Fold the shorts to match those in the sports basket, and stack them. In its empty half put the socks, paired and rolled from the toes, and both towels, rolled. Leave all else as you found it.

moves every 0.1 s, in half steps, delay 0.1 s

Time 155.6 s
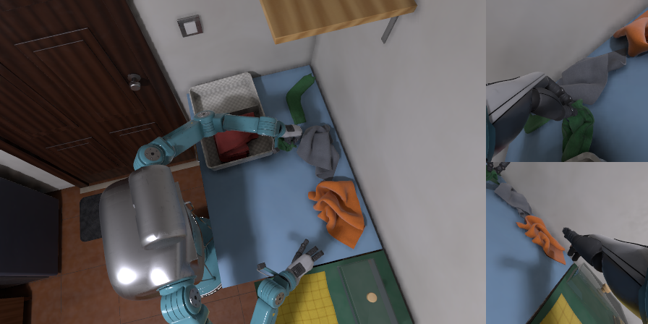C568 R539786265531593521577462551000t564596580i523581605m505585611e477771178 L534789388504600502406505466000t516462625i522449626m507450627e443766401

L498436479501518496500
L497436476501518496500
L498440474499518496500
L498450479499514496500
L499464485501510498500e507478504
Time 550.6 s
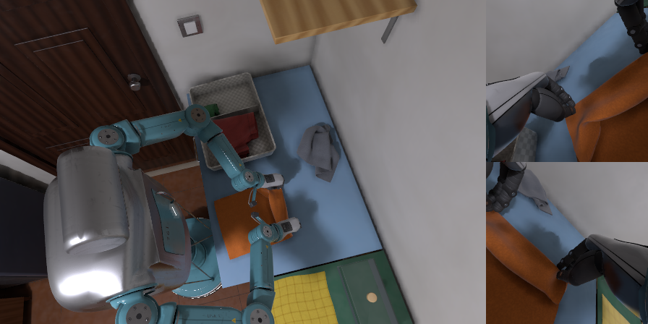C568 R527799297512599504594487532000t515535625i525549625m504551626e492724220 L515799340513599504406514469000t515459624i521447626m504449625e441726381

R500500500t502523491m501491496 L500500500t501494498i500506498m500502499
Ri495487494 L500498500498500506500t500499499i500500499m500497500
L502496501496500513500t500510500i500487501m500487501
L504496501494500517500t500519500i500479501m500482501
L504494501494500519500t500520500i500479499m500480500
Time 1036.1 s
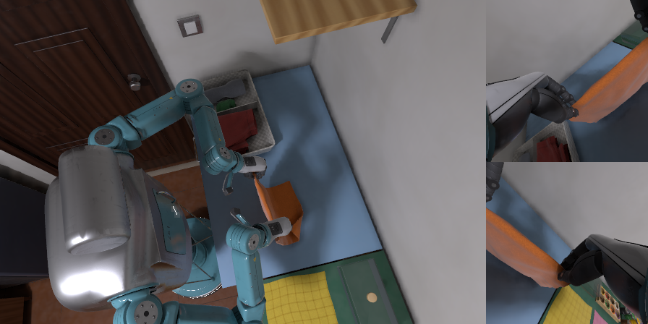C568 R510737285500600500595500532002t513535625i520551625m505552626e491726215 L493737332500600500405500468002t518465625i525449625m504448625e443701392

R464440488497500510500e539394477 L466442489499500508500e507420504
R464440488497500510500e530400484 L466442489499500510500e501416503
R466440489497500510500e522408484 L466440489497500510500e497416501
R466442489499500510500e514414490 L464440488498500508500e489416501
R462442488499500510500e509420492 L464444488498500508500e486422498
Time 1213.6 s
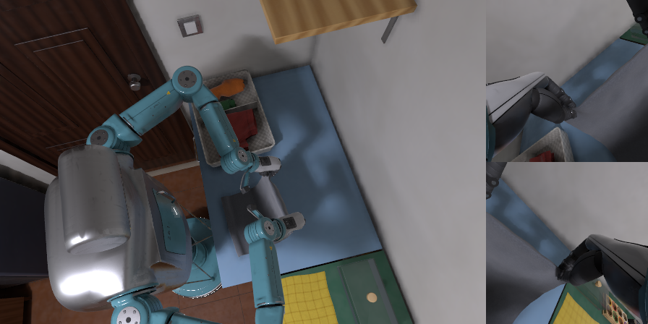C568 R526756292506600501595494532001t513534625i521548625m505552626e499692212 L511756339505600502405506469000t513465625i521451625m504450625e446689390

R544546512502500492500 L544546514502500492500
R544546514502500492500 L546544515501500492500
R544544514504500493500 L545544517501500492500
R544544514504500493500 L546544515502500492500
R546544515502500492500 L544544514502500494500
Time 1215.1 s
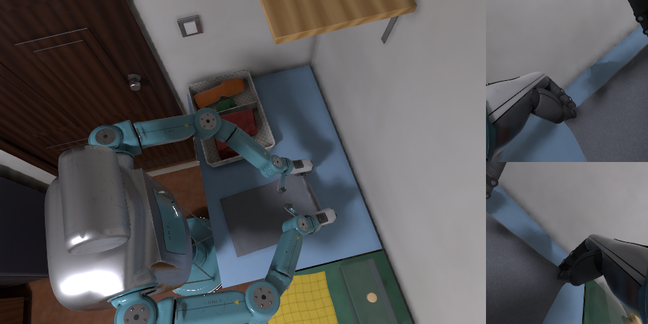C568 R562790304522597507592477531001t513534625i521548625m505552626e496716236 L546790351521598507407522469000t513465625i521450625m504449625e454715367

R513512504 L515512505
R506504502
hold
L500500500501500498500
hold
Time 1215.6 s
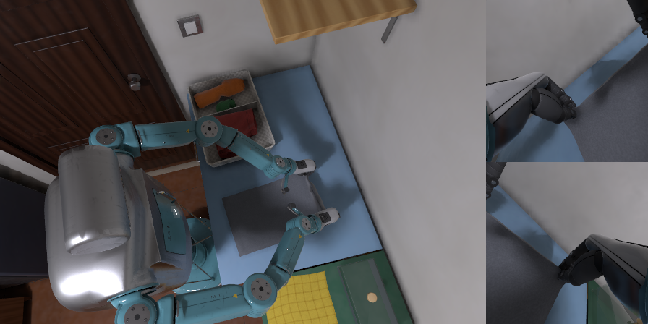C568 R564792305523597507592476531001t513534625i521548625m505552626e495718239 L548792352522597508408523470000t513465625i521450625m504449625e454717365

hold
hold
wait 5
R498506499502500494500 L500506500501500496500
R498512499504500489500 L498512499504500489500
R497520497505500483500 L496518499505500483500
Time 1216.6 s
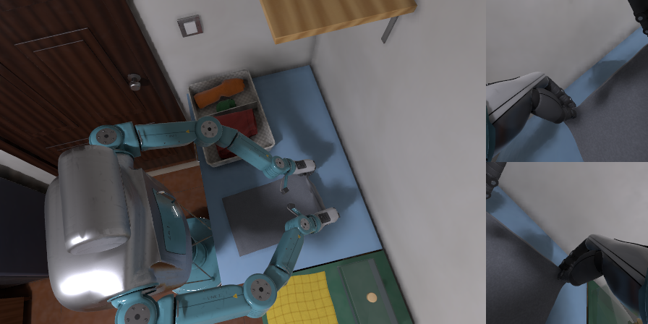C568 R564793305526596508591472531001t513534625i521549625m505552626e494720238 L548793352526596509409527470000t513465625i521450625m504449625e454719365

R497522497509500478500e487532494 L496522501505500477500
R494522498510500476500 L494524500506500475500
R494520498509500473500 L494520498508500475500
R495518496509500473500m500489494 L494516498508498475500
R493516496508500475500 L490516497509500473500e488528484
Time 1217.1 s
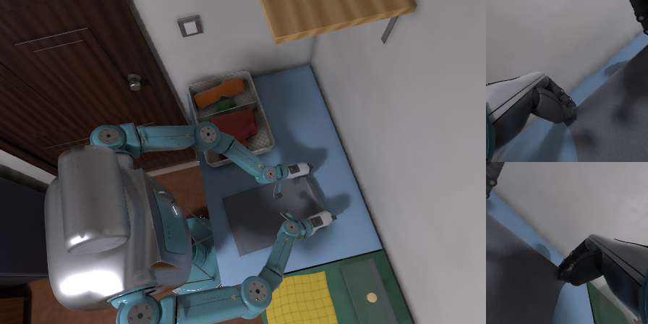C568 R563798304546587516583451528001t513535625i521549625m505552626e490729237 L547798352545588515417548472000t513465625i521450625m504449625e450727363

R489512496508500475500 L487514496509500473500e488528486
R485512495509500473500 L485510495508500475500
R481512494509500473500 L481510494508500475500
R477510493508500475500 L479510493508500475500
R477510493507500477500 L477512493507500477500
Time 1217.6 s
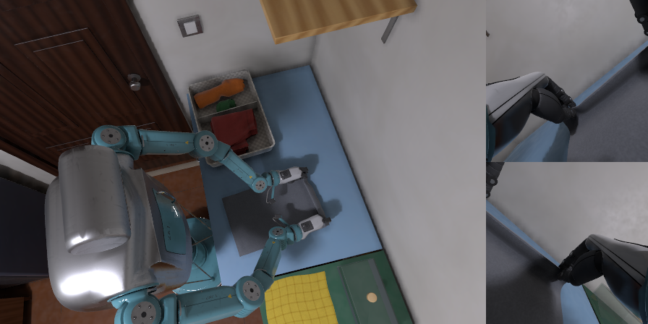C568 R560800303563575521571434524001t513535625i521549625m506552626e485736237 L544800351562575521428566476000t513464625i521450626m504449625e447733360

R477510493507500479500 L477512493507500479500
R477512493505500483500 L475512492506500481500
R475512492505500485500 L475510492505500485500
R477510493504500489500 L478508495504500489500
R483506495503500490500 L483506495503500490500
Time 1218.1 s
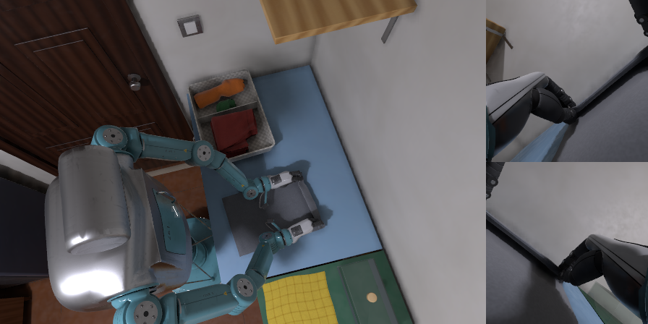C568 R554803301574562525559422520001t513535625i521549625m506552626e480742238 L539802349574563524440578480000t513464625i521450626m504449625e443741355

L490504497
R498500499
hold
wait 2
R496504499 L497504497
R492508498498500499500 L495506496
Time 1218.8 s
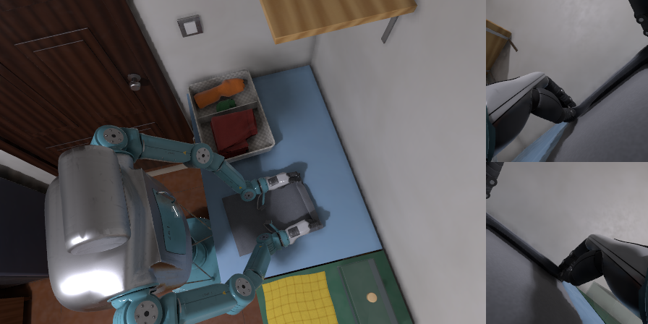C568 R553803301576560526557420519001t513535625i521549625m506552626e478744238 L537803348576560525443580481000t513464625i521450626m504449625e441743353

R494508498 L494506498502498501500
hold
L500500500500500500500
hold
hold
R501498498499502502500t505529488i498484492m499490494 Lt505473488i498519491m501508495
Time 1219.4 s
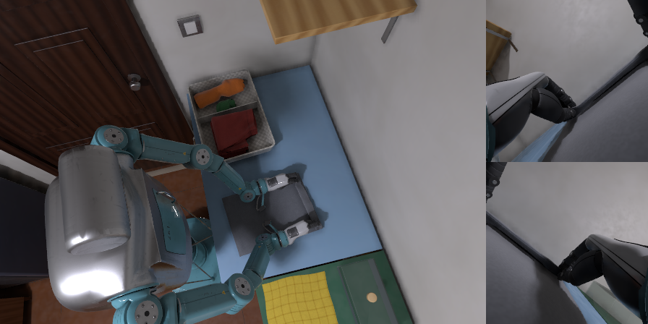C568 R552804301576560526557420519001t513535625i521549625m506552626e477745239 L536804348576560525443580481000t513464625i521450626m504449625e441743353

R501496498t504519493i499493496m499497496 L500498500t504483493i499509495m501502497
R500496500500500500500t503503498i500508500m499507499 L500496500t502498498i500494499m500492499
R499496502t502493500i500514501m500512499 L500494500t502507500i500486500m500487500
R500496500t503491500i500516500m500511499 Lt502509500i500485499m500488500
R500496500t502490500m500508500 L500496500t501510501i500488500
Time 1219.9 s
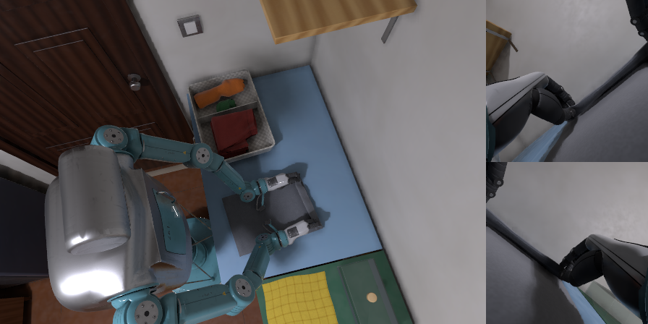C568 R552803301576560525557420519007t514536624i521556625m504559625e478744238 L536803348576560525443580481006t514464623i521444625m504441625e441743354

R496496499t501496500i500505499m500503500 L494496498t500504500i500496500m500497500
R490496497i500500499m500500501 L490496497
R489496496t500501500i500498500e507494490 L489498496m500501500
R489498496t500504500i500499500 L489498496i500501500
R490498497t500508499i500497500m500499499 L489498496
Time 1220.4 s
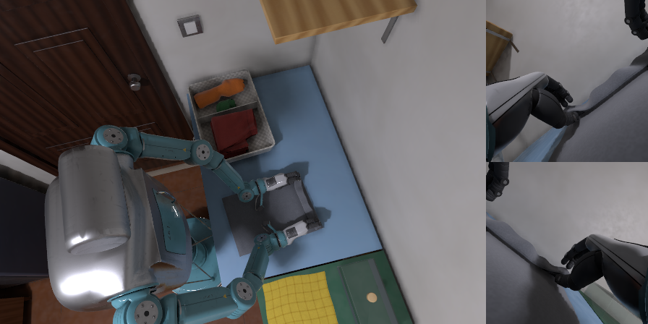C568 R550802300576560525557420519023t516527624i521566625m504566626e479743235 L534802347576560525443580481023t515472624i521434625m504434625e441742357

R489498496t499500500i499500500 L490498497
Ri500500501m499500500 L494498498
hold
hold
hold
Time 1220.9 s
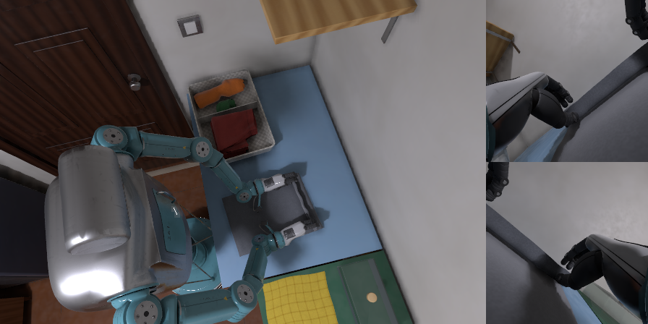C568 R548802299576560525557420519022t515529624i521565626m504565625e480743234 L533802347576560525443580481022t515472624i521434625m504435625e441742359

Ri500500499m501500500
R498498499t500497500i500503499m501503500 L498500499499500502500t500504500i500496500m500495500
R490494499498500506500t500492501i500508500m500508500 L490494497498500506500t500508500i500492500m500492500
R484486497496500513500t500492500 L485486495496500511500e497486543
R484478499493500521500m500505500 L485478495494500519500
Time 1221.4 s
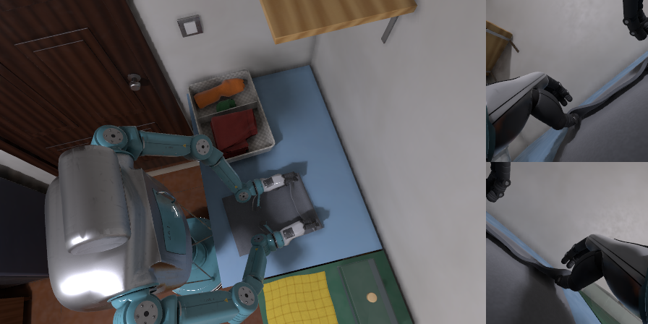C568 R546801299573564524561423520034t515522625i521571626m504572625e481741230 L531801346573564525440577480035t515478624i521428625m504428625e440740364

R487474502492500525500i500502500 L489474494491500527500
R494472504491500529500 L497472497490500530500
R503472505490500530500 L503474499490500532500
R506474506490498532500e530456484 L508476501490500532500
R506480508492498533500e529456495 L510480501490500532500
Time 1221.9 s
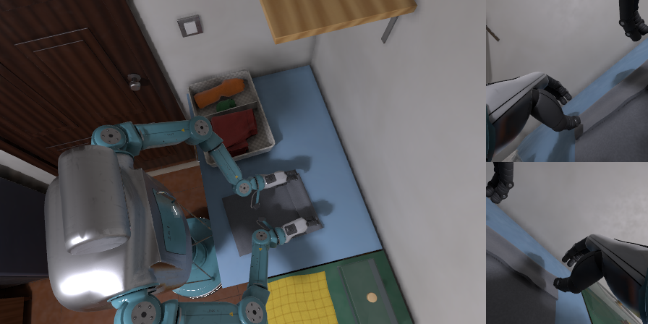C568 R544795300556580519576441525038t515520624i521573626m504573625e487734223 L529795345556581519423559474038t515480624i521426625m504427625e442733374

R508486507490500532500 L510486501490500532500
R510492509490500532500 L510492501490500532500e518462508
R512494508490500532500 L514494502490500532500e521462500
R514496509490500532500 L518496504490500532500e521466494
R518498510490500532500 L520498504490500532500e521468488
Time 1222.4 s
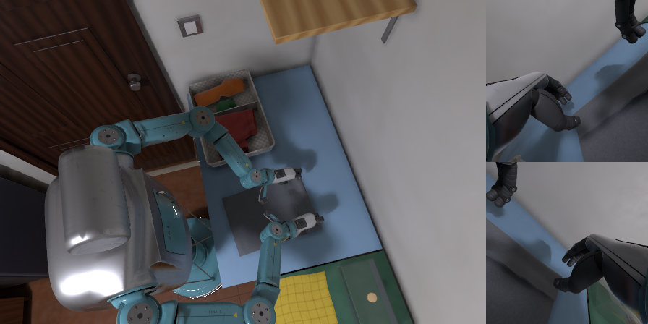C568 R546793302528596509591471531038t515520624i521573626m504573625e494722225 L532793345527596510409529469038t515480624i521426625m504427625e447721377

R520500511490500532500 L521500507490500532500e523472482
R524498512490500532500 L525498508490500532500e523474474
R524498512490500532500 L525498508488500530500e526480466
R520498511492500525500 L522498505490500524500
R512498508495500517500 L514500502495500517500
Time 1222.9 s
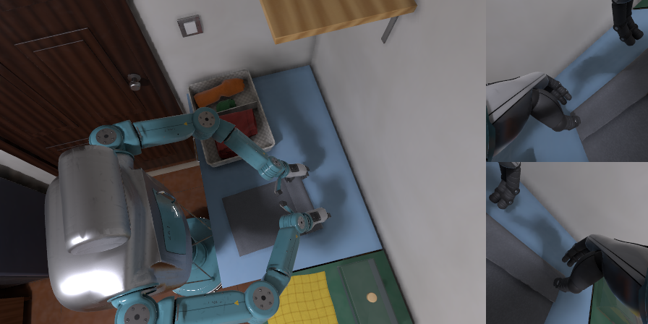C568 R551793304501600500595499532038t515520624i521573626m504573625e496716236 L537793347501600500405501468038t515480624i521426625m504427625e453716370

R507500504 L508500502497500510500
R502500501499502504500
L500500500
R500500500500500500500
hold
hold
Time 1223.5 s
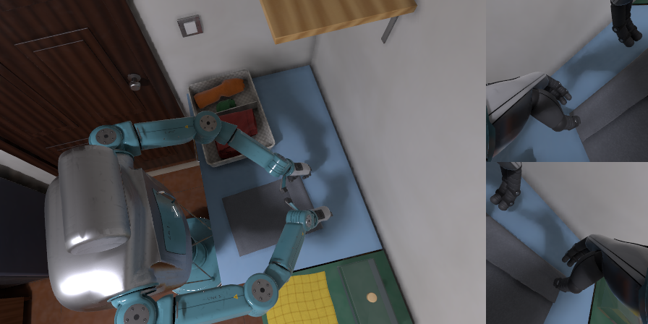C568 R552793305497600499595504532038t515520624i521573626m504573625e496715239 L537793347496600499405496468038t515480624i521426625m504427625e454716367

R502504501 L500504500
R506510502499500502500 L504510501499500502500
R510518503498500506500 L506518502498500506500
R512526502498500508500 L510526503498500508500
R510532503498500508500 L508530502498500508500
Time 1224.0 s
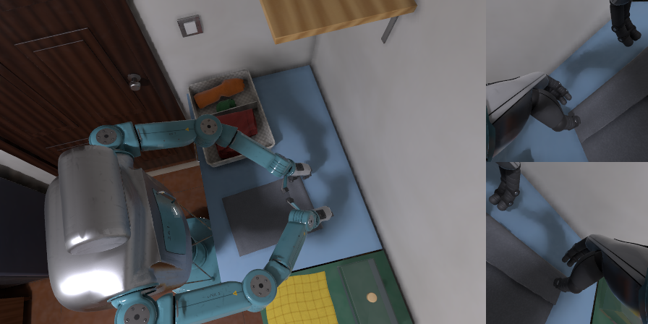C568 R553796305494600498595507532038t515520624i521573626m504573625e495717242 L538796347494600498405493468038t515480624i521426625m504427625e454717365

R506532502498500506500 L504532501498500506500
R502532501 L502532501
R501532498 L500534500
R500530500 L502530501
R500522500 L498524499e499514418
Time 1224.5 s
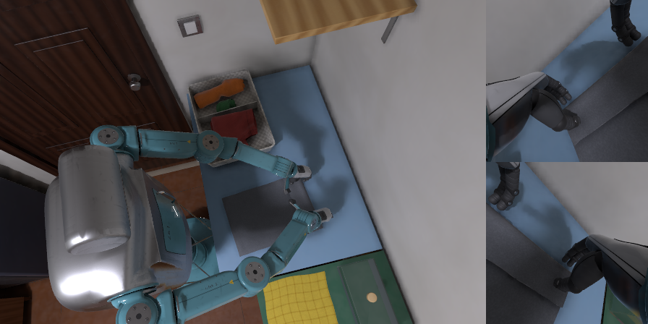C568 R554805305490599497594510532038t515520624i521573626m504573625e489723252 L539805348490599496406490468038t515480624i521426625m504427625e455724349

R500514500 L496514501e499508432
Le498502466
L499502502502500501500
Le501502498
Lm500499501
